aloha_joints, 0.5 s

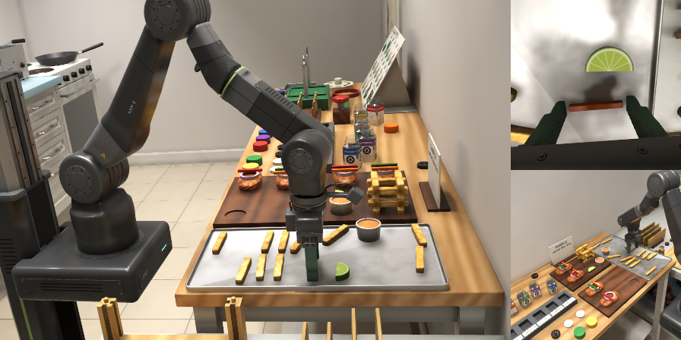R joints 10 45 82 0 53 -14, 567 -157 18, 0 0 -100, 7 -100 0, 74. Torso joints 441. Base. Camera 698 -1141 580, -21 92 -34, 98 19 -9
[0.177, 0.788, 1.435, -0.003, 0.921, -0.248, 0.67, 0.441, 0.000, 0.000, 0.000]

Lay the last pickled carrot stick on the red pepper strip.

[0.176, 0.789, 1.434, -0.002, 0.923, -0.248, 0.61, 0.441, 0.000, 0.000, 0.000]
